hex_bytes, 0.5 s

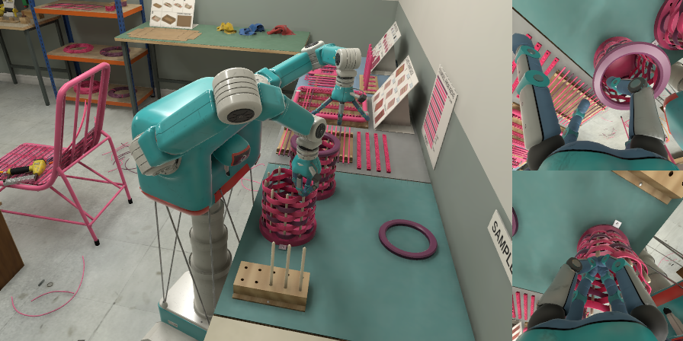R 153 680 938, 2 100 0, -83 1 56, 0, tips 0 -6 123, 6 0 124, 0 6 124, -6 0 124. L 308 599 1272, 0 100 -1, -21 -1 -98, 39, tips 0 26 123, 95 0 110, 0 -26 123, -95 0 109. Base. Camera 880, 1 54 84, 100 -2 0

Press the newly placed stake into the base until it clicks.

8FD7D7660800800800F5380077D8288B28008428008BC849742800846805801802800800800AF5800800800800800800800800800800800800800800800
